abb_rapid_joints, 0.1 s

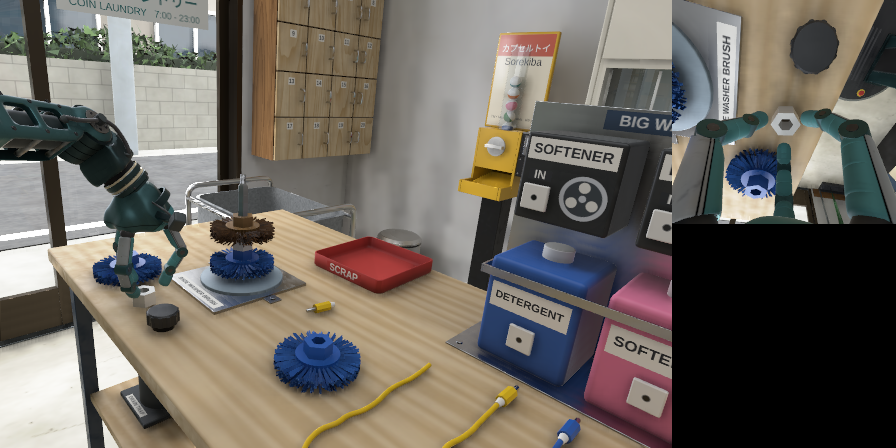R joints -37 10 71 -37 -60 -113, 424 190 39, 0 0 -100, -96 28 0, 45, tips 0 -30 152, 27 16 153, -26 15 153. Torso joints 842. Base. Camera 182 -497 366, 66 69 -30, 73 -68 7
MoveAbsJ [-37.3,10.1,70.7,-36.8,-60.1,-113.4], vmax, fine, tool0;
g_MoveTo 44.9;
Set_thumb [0.0,-30.2,152.0];
Set_index [27.3,15.8,152.5];
Set_middle [-26.3,15.2,152.9];
Set_torso [841.9];
Set_base [0.0,0.0,0.0];

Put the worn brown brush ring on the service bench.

MoveAbsJ [-37.2,8.3,83.0,-33.7,-68.6,-120.5], vmax, fine, tool0;
g_MoveTo 48.7;
Set_thumb [0.0,-32.4,152.0];
Set_index [27.6,16.2,152.5];
Set_middle [-29.1,17.1,152.8];
